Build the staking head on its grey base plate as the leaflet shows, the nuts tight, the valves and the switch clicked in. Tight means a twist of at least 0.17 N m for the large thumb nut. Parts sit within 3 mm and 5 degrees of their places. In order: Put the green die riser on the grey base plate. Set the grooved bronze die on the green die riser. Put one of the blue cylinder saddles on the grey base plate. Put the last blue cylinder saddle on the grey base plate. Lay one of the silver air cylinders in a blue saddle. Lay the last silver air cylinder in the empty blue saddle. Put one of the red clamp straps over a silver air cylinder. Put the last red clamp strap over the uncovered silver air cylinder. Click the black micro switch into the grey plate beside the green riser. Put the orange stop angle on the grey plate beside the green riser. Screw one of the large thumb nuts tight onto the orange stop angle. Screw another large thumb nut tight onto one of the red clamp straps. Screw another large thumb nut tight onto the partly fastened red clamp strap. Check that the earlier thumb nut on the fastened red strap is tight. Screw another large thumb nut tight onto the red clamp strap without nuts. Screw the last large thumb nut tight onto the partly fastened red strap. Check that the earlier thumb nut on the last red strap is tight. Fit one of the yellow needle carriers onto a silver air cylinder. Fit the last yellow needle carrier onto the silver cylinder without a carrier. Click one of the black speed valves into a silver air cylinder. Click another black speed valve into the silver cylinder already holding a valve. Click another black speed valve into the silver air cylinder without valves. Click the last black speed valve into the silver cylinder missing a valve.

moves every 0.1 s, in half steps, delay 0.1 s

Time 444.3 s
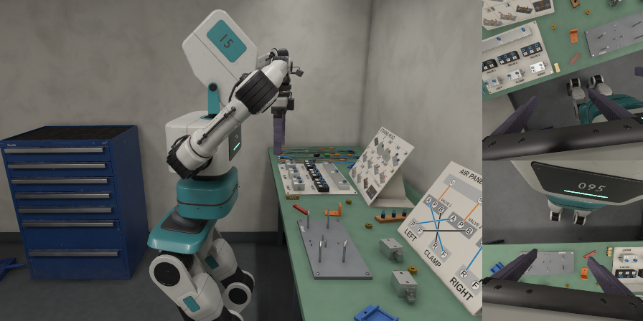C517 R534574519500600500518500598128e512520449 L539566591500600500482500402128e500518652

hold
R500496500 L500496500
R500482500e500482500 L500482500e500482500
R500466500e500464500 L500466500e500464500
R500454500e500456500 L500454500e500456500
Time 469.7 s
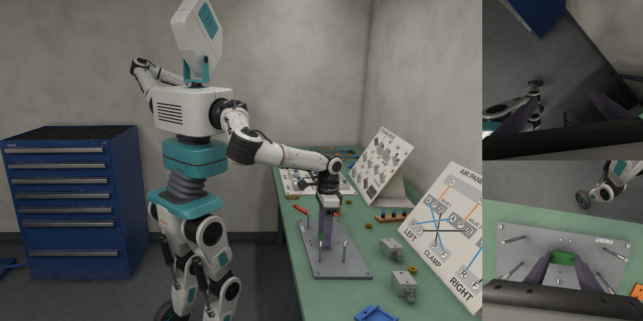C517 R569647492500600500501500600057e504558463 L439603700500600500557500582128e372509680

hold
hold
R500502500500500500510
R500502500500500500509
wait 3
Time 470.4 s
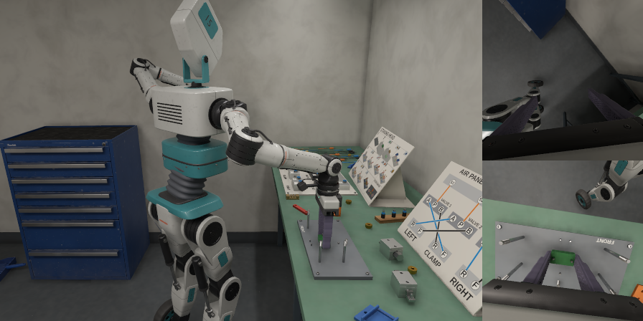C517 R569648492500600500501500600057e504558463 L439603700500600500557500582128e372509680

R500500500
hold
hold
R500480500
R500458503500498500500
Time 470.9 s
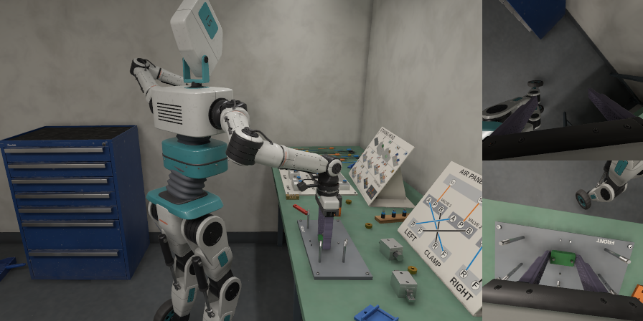C517 R569648492500600500501500600066e504558463 L439603700500600500557500582128e372509680

R498436518500492500500e493490498
R496422539500482500510e500494500
R492430568500470500500
R489448590500460500500
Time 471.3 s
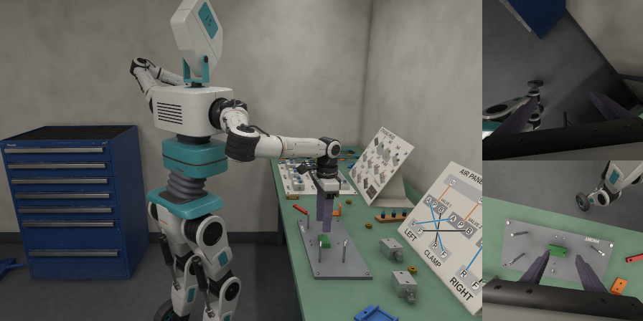C517 R569633498500600500491500600066e503556463 L439603700500600500557500582128e372509680

R487474606500454500500e559496510
R485496613500450503500e577500515
R485508616501450501500e588498524
R486514614501450501500e595496531
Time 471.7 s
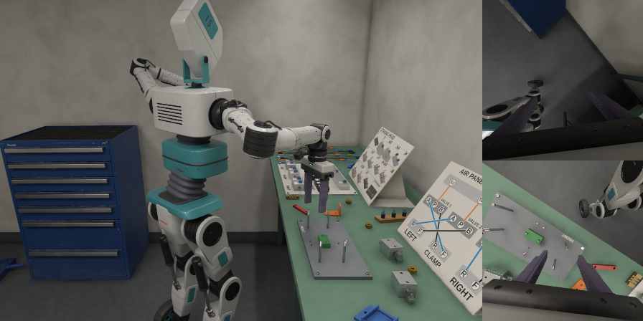C517 R566629522500600499457501590076e515554465 L439603699500600500557500582128e372510680

R486514614501450499500
R486514614500450500500
R486512614501450501500
R486512614501450501500
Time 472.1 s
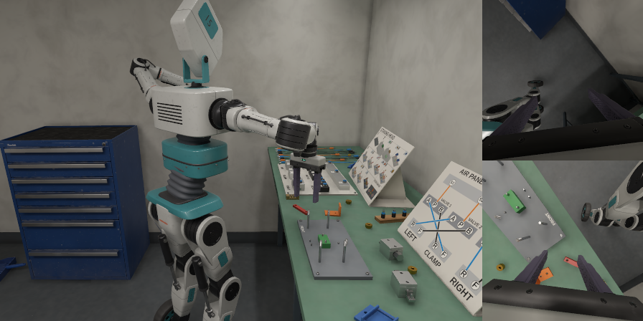C517 R562632547500600499426501567076e538552475 L439603700500600500557500582128e372509680

R485514616503450500500
R485514616503450500500
R486512611503450500500e576492613
R488514607501452501500e561492615
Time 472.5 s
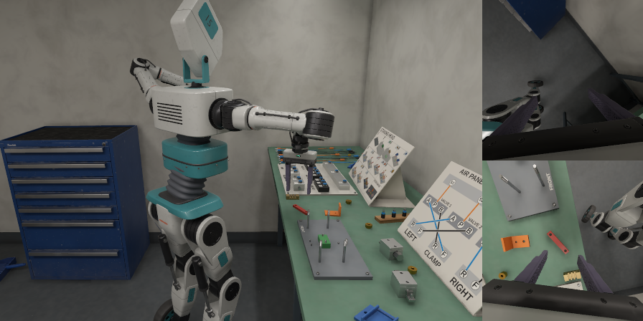C517 R559635573500600499406500534076e560550497 L439603700500600500557500582128e372509680

R490516592501460499500e543496602
R490520575501468499500
R493520548503480500500
R496518525503490500500
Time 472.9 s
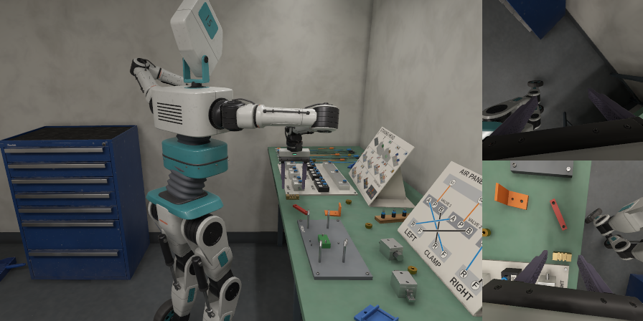C517 R557639591500600499400500506076e571549520 L439603700500600500557500582128e372509680

R500510508
R501502504500498500500
R501500501
hold
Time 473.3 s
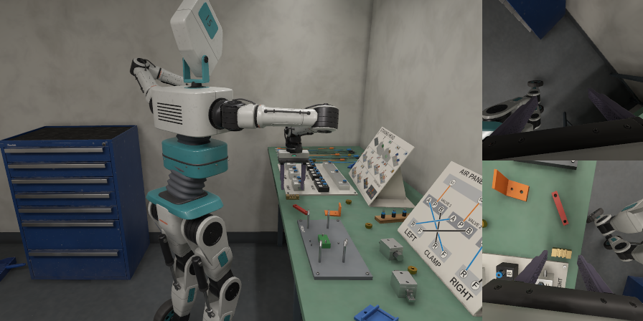C517 R557641593500600500400500503076e572550524 L439603700500600500557500582128e372509680

hold
hold
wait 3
R501512501
R503528503
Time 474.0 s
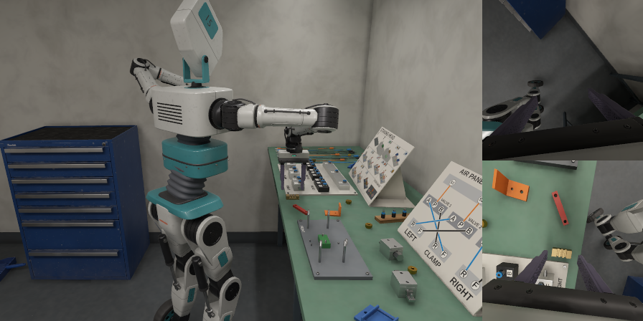C517 R557641593500600500400500503076e572550524 L439603700500600500557500582128e372509680

R503540503
R501544501
R500536500
R500524500
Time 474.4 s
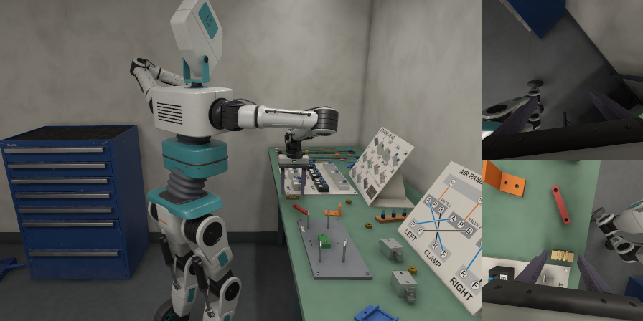C517 R557649594500600500400500503076e572553526 L439603700500600500557500582128e372509680

R500512500
hold
R500500500
R500500500500500500470
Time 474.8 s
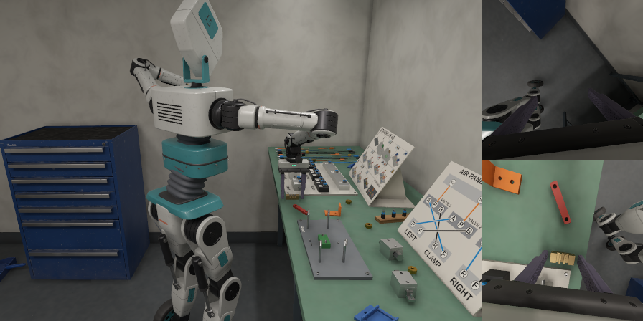C517 R557652594500600500400500503076e572555527 L439603700500600500557500582128e372509680

hold
hold
hold
hold
hold
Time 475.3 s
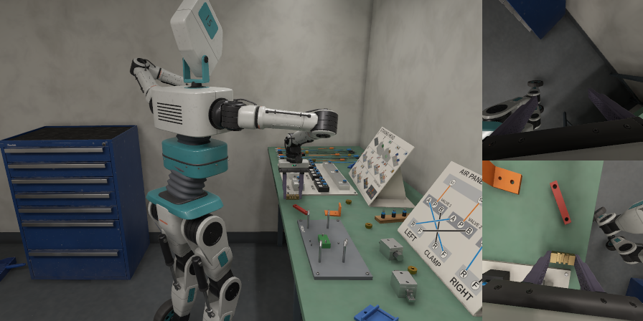C517 R557652594500600500400500503058e572555527 L439603700500600500557500582128e372509680

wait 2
R500480500
R502460496500502500500
R505440476500510500500
R506430451500520500500
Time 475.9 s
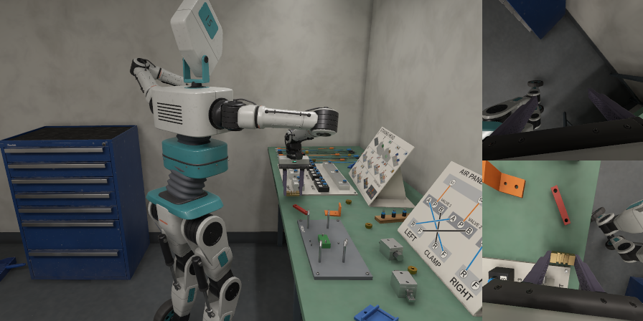C517 R557646593500600500400500505058e572553525 L439603700500600500557500582128e372509680

R508442421500534500500
R510464397500546500500
R514478389500550500500
R514482386499550501500
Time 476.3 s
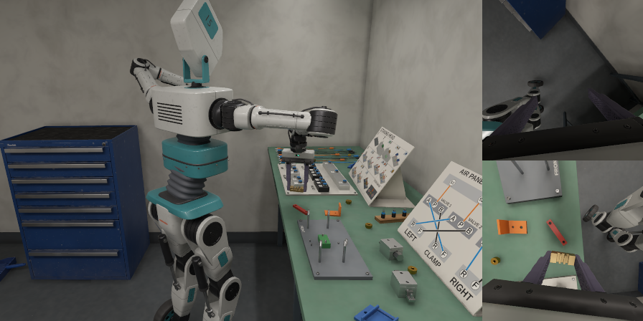C517 R560635574501600501406500533058e565550504 L439603700500600500557500582128e372509680

R514482386499550501500
R512482387499550501500
R514482386497550500500e395516417
R514484386497550500500e391518427
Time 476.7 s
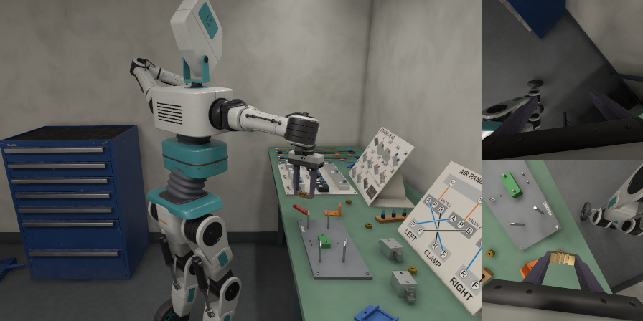C517 R563631549500600501425500566058e545551480 L439603699500600500557500582128e372509680

R514484386500550500500e390518444
R514484386499550501500
R514488386497550500500
R514496386497550500500e416506477
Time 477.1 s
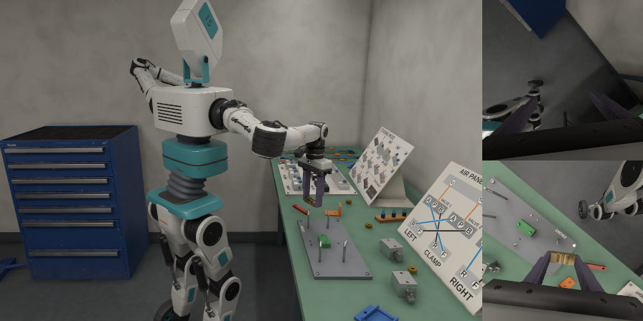C517 R566628524500600501455499589058e521554466 L439603699500600500557500582128e372509680

R512512390499548499500e427510486
R512526399499544499500e446504493
R511536415497536500500e466506496
R508540435500528500500
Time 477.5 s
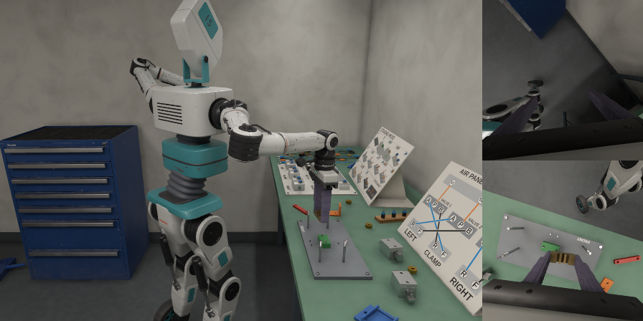C517 R568632500500600500489500599058e505555463 L439603699500600500557500582128e372509680

R506534459500518500500
R502524479499510499500
R502512493
R500504497
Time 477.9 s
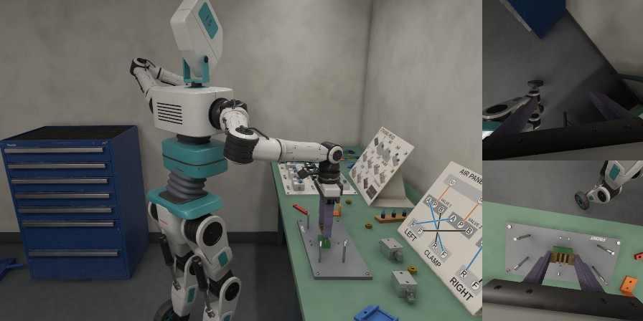C517 R569639492500600500501500600058e502557463 L439603699500600500557500582128e372509680

hold
hold
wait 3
R501510501
R501520504499500501500
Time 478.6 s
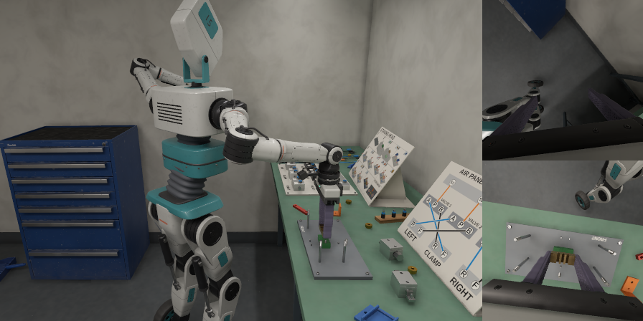C517 R569639492500600500501500600058e502557463 L439603700500600500557500582128e372509680

R503522503
R501516501
R500508500
hold
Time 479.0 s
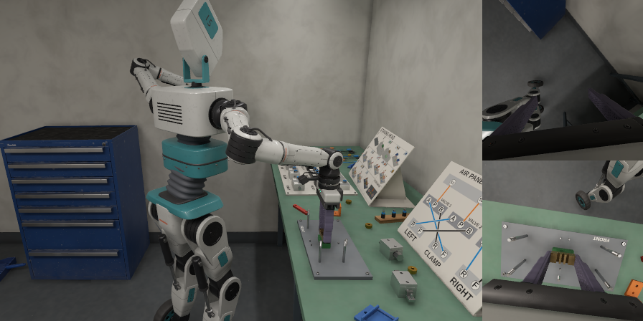C517 R570643493500600499501501600058e504557463 L439603700500600500557500582128e372509680

hold
hold
R500502500
R500506500e497506500
R500506500e497506500
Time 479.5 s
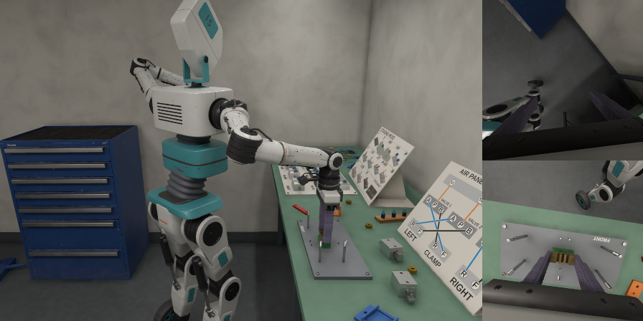C517 R570644493500600499501501600058e504557463 L439603700500600500557500582128e372509680

Re497504500
hold
hold
R500500500500500500510
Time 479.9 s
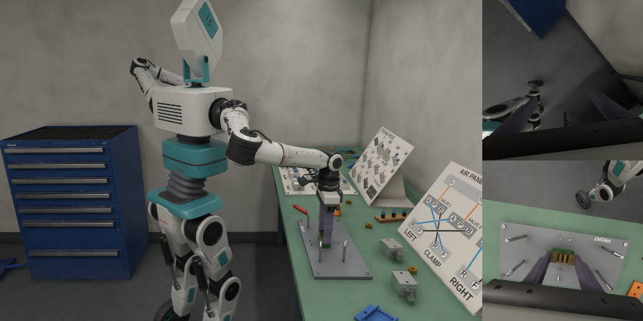C517 R570645493500600499501501600058e504558463 L439603700500600500557500582128e372509680

R500500500500500500509
hold
hold
hold
hold
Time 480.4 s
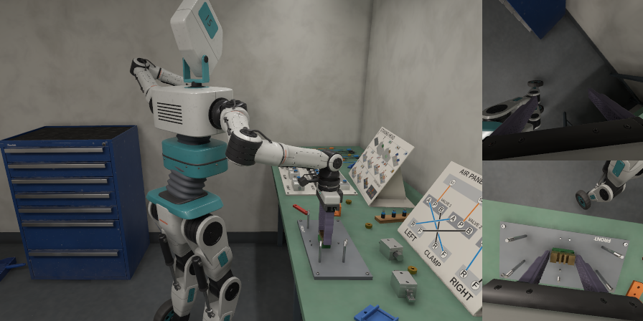C517 R570645493500600499501501600067e504558463 L439603700500600500557500582128e372509680

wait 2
R500486500
R503468500500502500500
R510448499500510500500
R521434494500522500520e508494500
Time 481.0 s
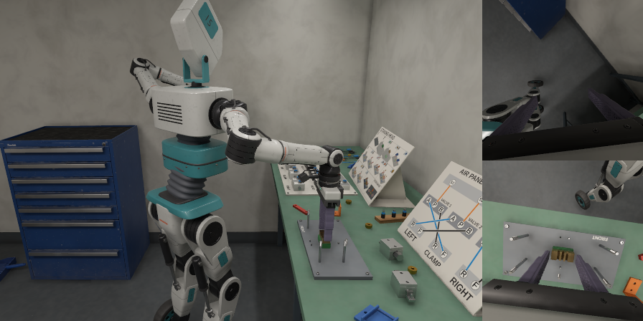C517 R570640493500600500503500600067e503557463 L439603700500600500557500582128e372509680

R540440487500540500500e525504504
R556456483500554500500
R553470483500552500500
R543478487500544500500
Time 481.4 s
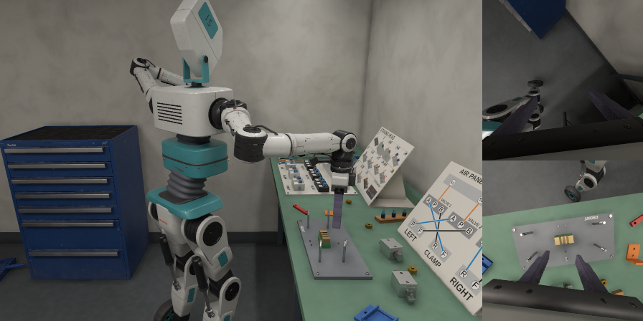C517 R580628490500600500534500594073e508556463 L439603700500600500557500582128e372509680

R529484490500530500500
R517490495500518500500
R509496497
R504500499499502499500
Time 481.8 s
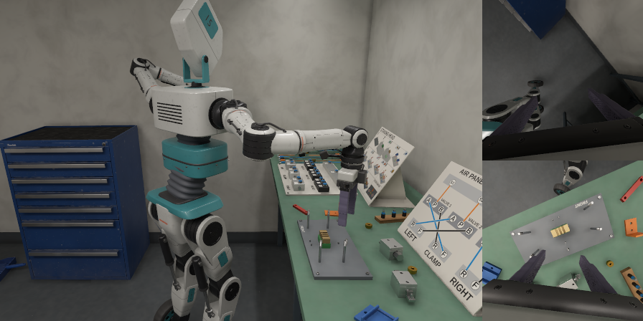C517 R585625488499600500553500585087e514555465 L439603700500600500557500582128e372509680

hold
R500500500500500500500
hold
B501500501
B505500506
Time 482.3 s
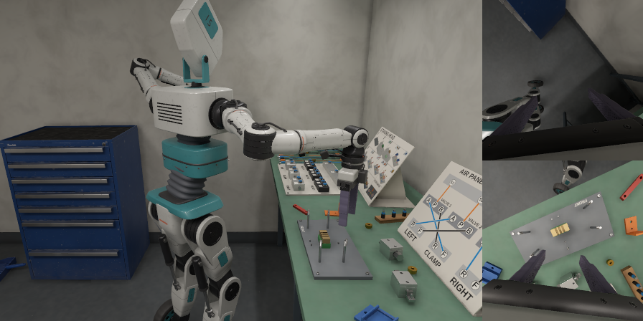C517 R585625488500600500553500585087e514555465 L439603700500600500557500582128e372509680

B513500516
B523501528
R501500504 L500502503 B532501540
R503500506 B540502550
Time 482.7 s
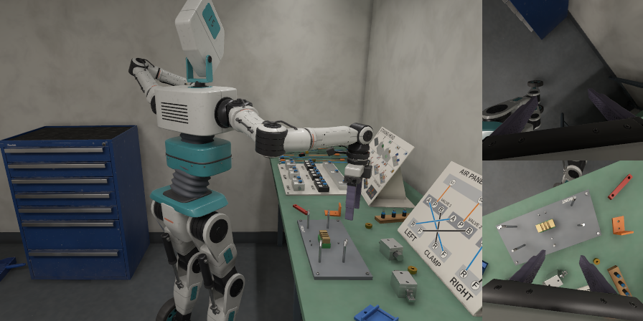C517 R595625502500600500547500588087e523555472 L436603704500600500552500585128e371509680

Re501510501 B547502558
B552503565
B557504570
L497502500 B560504574
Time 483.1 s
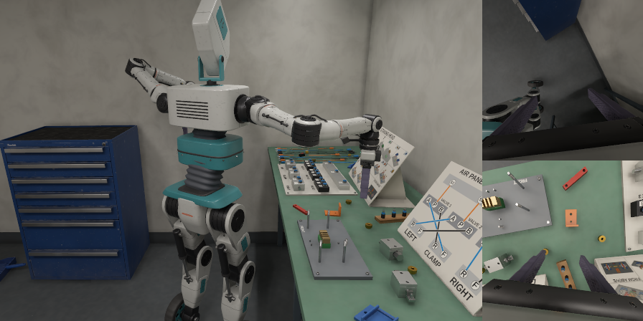C517 R620625548500600500530500595087e552556503 L426603717500600500535500594128e366509681

B561504576
B561505576
R499498501 B559505575
R499498501 B556504571
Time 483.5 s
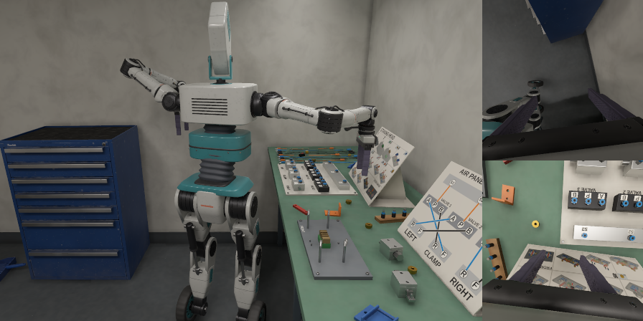C517 R637625611499600500507500600087e583556551 L409603730500600500513500599128e360509681

B552503565
B547502558
L500498500 B540502550
B532501540
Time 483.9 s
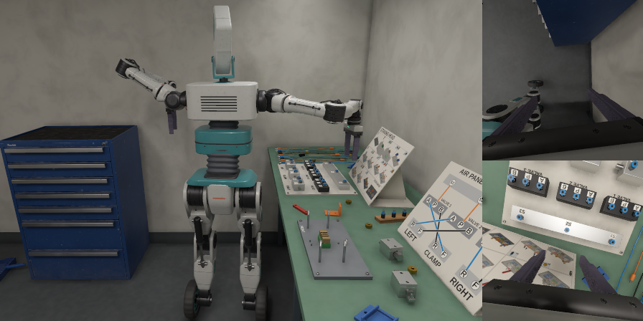C517 R641625666500600499488501599087e599556598 L394603738500600500493500600128e354510680

R499498496 B523501529
R500500494 L501500499 B513500517
R502500493
R502500496 L501498499
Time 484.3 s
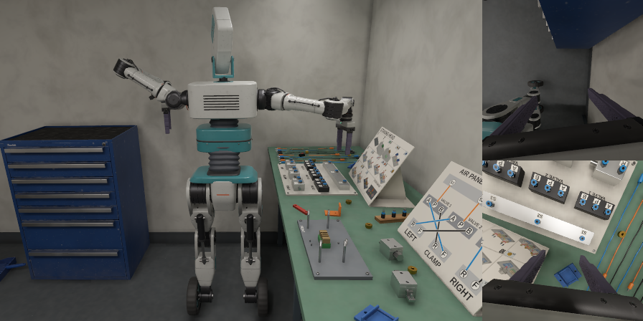C517 R639625687500600499480501598087e603556620 L387604740500600500485500599128e352509679

hold
hold
hold
hold
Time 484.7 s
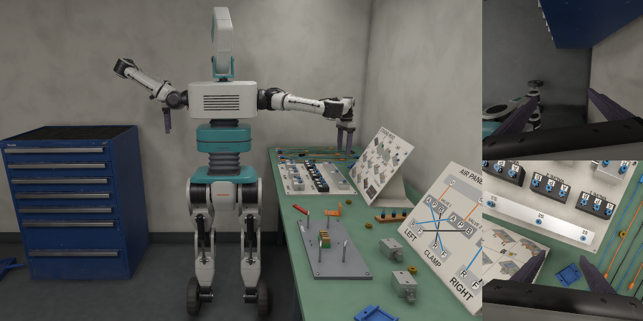C517 R639625686500600500480500598087e603556620 L388603740500600500486500599128e352509679

hold
R512500507500512500500
R531502518500526500500
R553504533500546500500
R572508545500562500500e533498565
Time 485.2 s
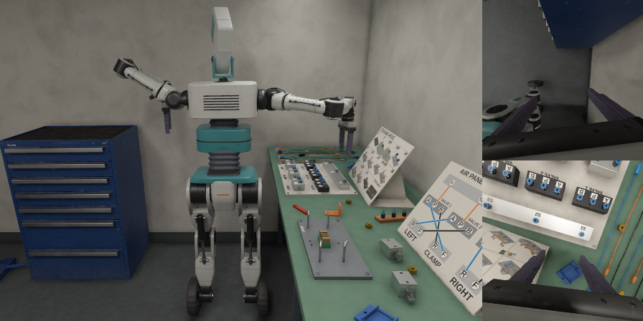C517 R642625687500600500490500599087e605556623 L388603740500600500486500599128e352509679

R579524549501568499500e536502579
R576540549500568497500
R562550537500554497500
R546554528500538497500
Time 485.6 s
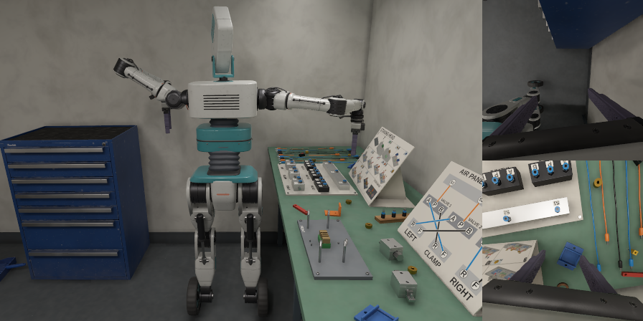C517 R658630698499600500538501592087e612555639 L388603740500600500486500599128e352509680

R529544517500524497500
R517530509501514499500
R507516502501506499500
hold
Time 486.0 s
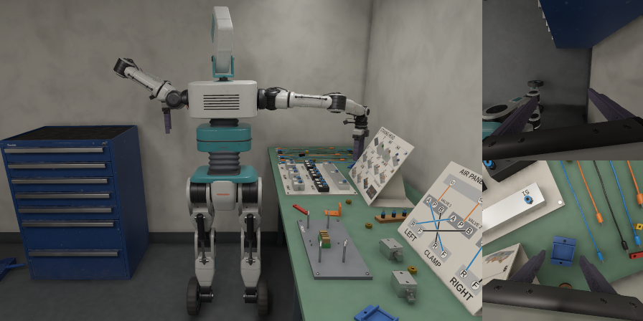C517 R665640702500600500557500582087e615553650 L388603740500600500486500599128e352509680

R500500500
hold
hold
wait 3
R499514499
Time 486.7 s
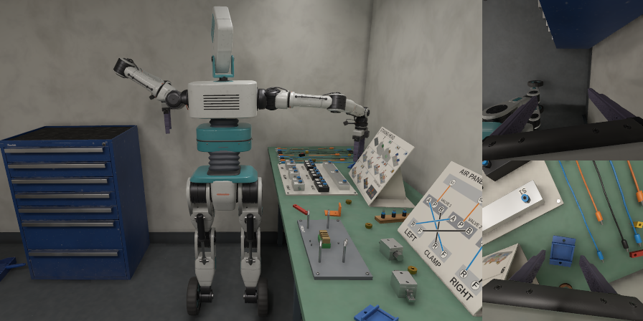C517 R666640702500600500557500582087e615553650 L388603740500600500486500599128e352509680

R499530499
R500542500
R501546499
R501538499
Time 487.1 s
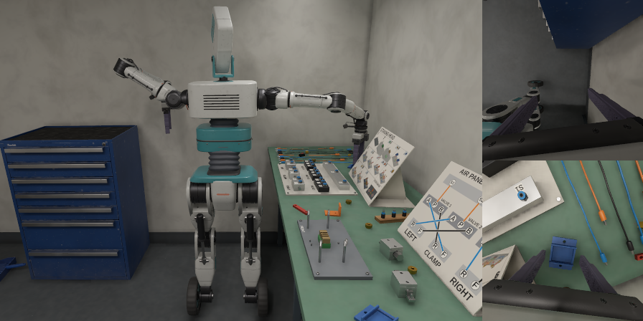C517 R665646702500600500557500582087e615553652 L388603740500600500486500599128e352509680

R500526500
R500514500
R500504500500502500500
hold
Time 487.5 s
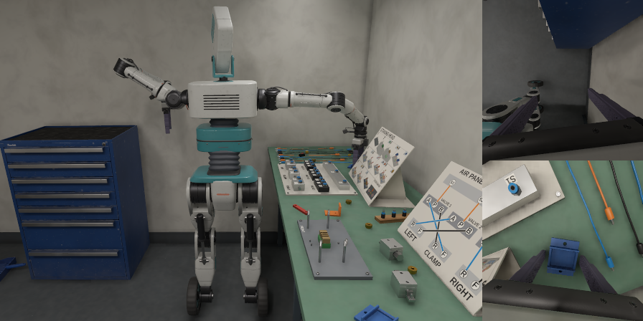C517 R665652701500600500557500582087e616552656 L388603740500600500486500599128e352509680

R500498500500500500470
hold
R500500500
hold
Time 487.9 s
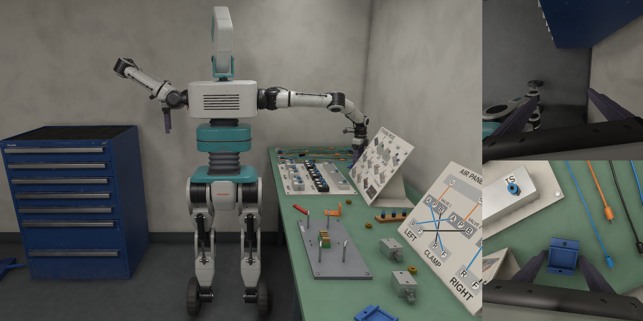C517 R665652701500600500558500582074e616552656 L388603740500600500486500599128e352509680

hold
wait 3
R497482500500498500500
R489460500500492500500
R459442500501474501500
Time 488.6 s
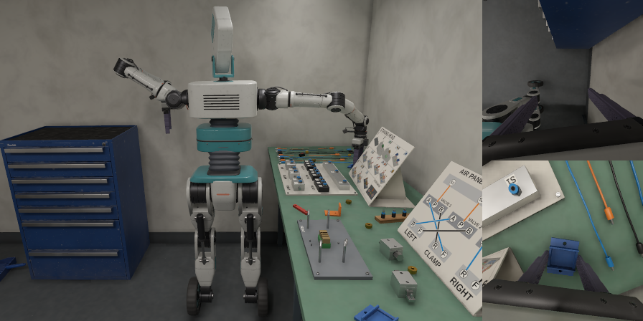C517 R665651701500600500557500582068e615552654 L388603740500600500486500599128e352509680

R431432499501454501500
R410432497500438500500
R395442497499428501500
R387458496499422501500e479502443
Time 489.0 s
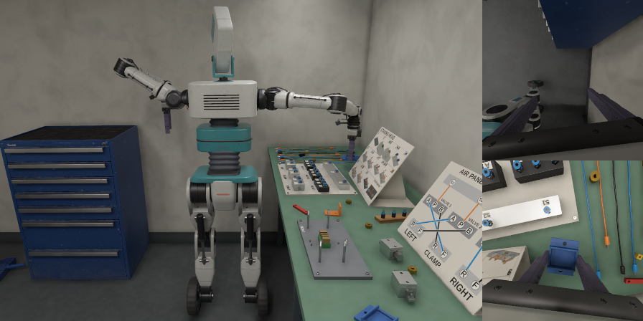C517 R652637701501600501529499596068e612553639 L388603740500600500486500599128e352509680

R381470496499420501500e480506453
R380474497500420503500e484500466
R385476498498424504500e488496476
R401480497498434504500e492500486
